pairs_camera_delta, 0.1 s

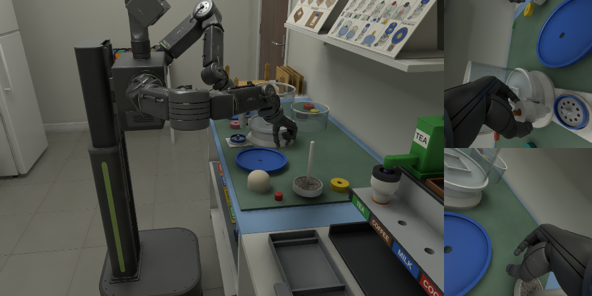R 200 -15 1120, 1 90 44, 90 -20 39, 9, tips 13 24 105, 13 55 105, 6 36 62, -8 34 55, -18 34 49. L 80 -143 1356, 15 60 79, -94 -17 31, 21, tips 13 -15 104, 12 -61 105, 6 -36 62, -8 -34 55, -18 -33 50. Base. Camera 603, -1 -90 -43

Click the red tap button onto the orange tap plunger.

R: position x=+0 y=-1 z=+1 grip=+1 thumb thumb_x=+0 thumb_y=-1 thumb_z=+0 index index_x=+0 index_y=+0 index_z=+0 middle middle_x=+0 middle_y=+0 middle_z=+0 ring ring_x=+0 ring_y=+0 ring_z=+0 little little_x=+0 little_y=+0 little_z=+0 | L: position x=+0 y=-1 z=+1 rotation rx=-0.3 ry=+25.2 rz=+12.1 grip=-17 thumb thumb_x=+1 thumb_y=-13 thumb_z=-2 index index_x=+2 index_y=+12 index_z=-3 middle middle_x=+0 middle_y=+0 middle_z=-2 ring ring_x=+0 ring_y=+0 ring_z=-2 little little_x=+1 little_y=+0 little_z=-2 | base forward=+0 left=+0 turn_left=+0.0
